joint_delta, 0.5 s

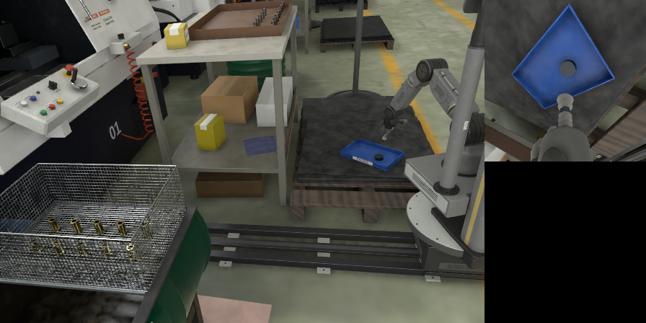R joints 0 58 5 91 -15 14 -83, 631 39 190, 30 2 -95, -94 -16 -30, 40. Torso joints 43. Base. Camera -1123 1020 1246, 85 -9 -51, -16 -98 -9

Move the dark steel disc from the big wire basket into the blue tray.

R501485499518499494502500 B500500500
